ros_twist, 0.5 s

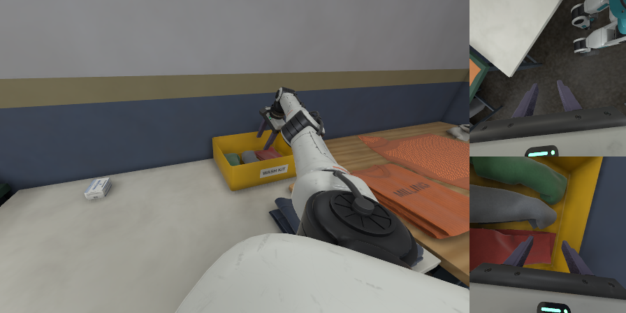R 311 -884 104, 35 -23 -91, 64 -64 41, 75. L 365 315 222, 15 -10 -98, -99 -1 -15, 51. Base. Head -66 29. Camera 107 -83 460, 36 -80 -48, -91 -41 0

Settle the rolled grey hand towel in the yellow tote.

right_twist: {linear: {x: 0.038, y: 0.023, z: -0.064}, angular: {x: -0.11, y: 0.01, z: 0.17}}
right_gripper: {position: 0.062}
left_twist: {linear: {x: 0.000, y: 0.000, z: 0.000}, angular: {x: 0.00, y: 0.00, z: 0.00}}
left_gripper: {position: 0.051}
cmd_vel: {linear: {x: 0.000, y: 0.000}, angular: {z: 0.000}}
head: {pan: 0.00, tilt: 0.00}
